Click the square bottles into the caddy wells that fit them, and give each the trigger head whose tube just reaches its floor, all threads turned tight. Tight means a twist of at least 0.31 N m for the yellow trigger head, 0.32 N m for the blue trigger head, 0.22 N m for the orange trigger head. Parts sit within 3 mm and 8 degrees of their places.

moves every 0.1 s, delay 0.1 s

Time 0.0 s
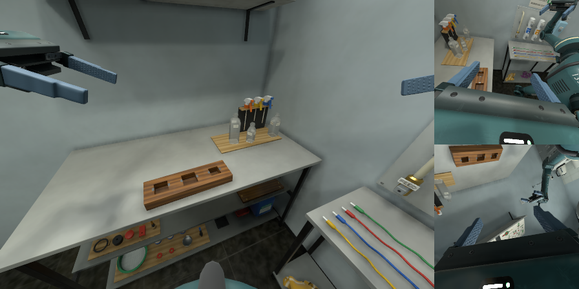C534 R556510288418535545445474421110e627561259 L451516315588543519520502402110e379556274 E498534

hold
R500498500 L500498500
R500494500e500494500 L500494500e500494500
R500487500e499488501 L500488500e500487499
R500481500e499482501 L500482500e500481499
R500477500e500477500 L500477500e500477500
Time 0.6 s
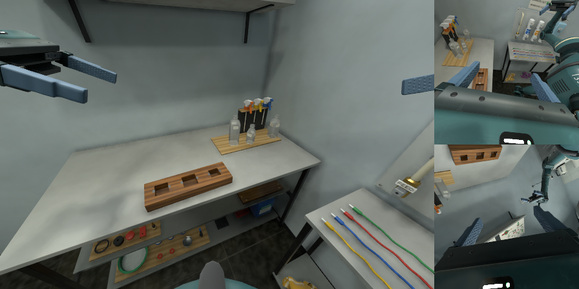C534 R556510288418535545445474421110e627562259 L451517315588543519520502402110e379558274 E498534

R500473500e502472498 L500472500e501474502
R500471500e503470497 L500471500e501473503
R500475500e502475498 L500476500e501476502
R500478500e500478500 L500478500e500478500
R500479500e499480501 L500479500e500479499
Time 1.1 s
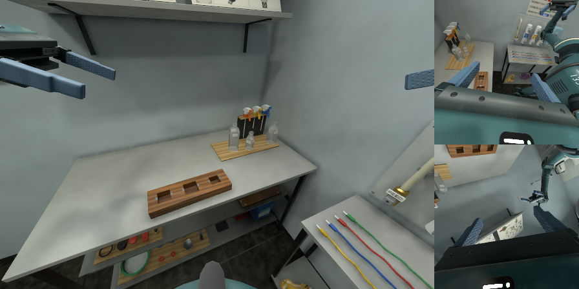C534 R556508288418535545445474421110e628560258 L451515315588543519520502402110e379556275 E498534

R500478500e500478500 L500477500e500477500
R500479500e500479500 L500479500e500478500
R500478500e500478500 L500478500e500478500
R500478500e500478500 L500478500e500478500
R500479500e500480501 L500479500e500479500
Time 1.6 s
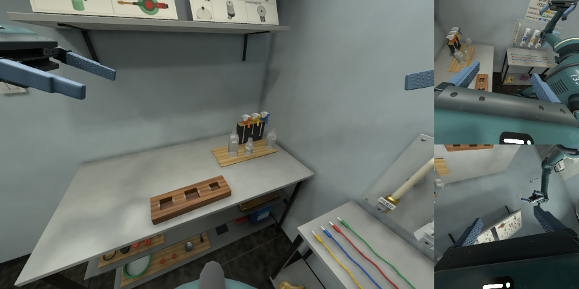C534 R556508288418535545445474421110e628560258 L451515315588543519520502402110e379557275 E498534

R500481500e500481500 L500481500e500480500
R500481500e500481500 L500480500e500480500
R500481500e500481500 L500481500e500481500
R500483500e499484502 L500483500e500483499
R500488500e497490504 L500488500e498486496
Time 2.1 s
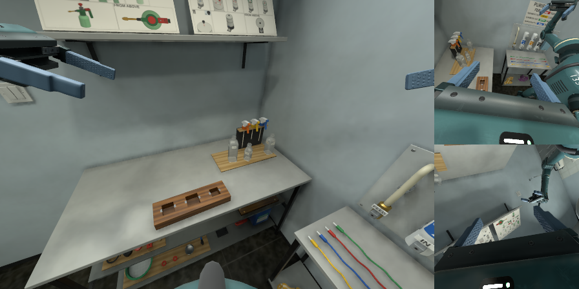C534 R556508288418535545445474421110e628560258 L451515315588543519520502402110e379556275 E498534

R500494500e497495503 L500494500
hold
hold
hold
hold
hold
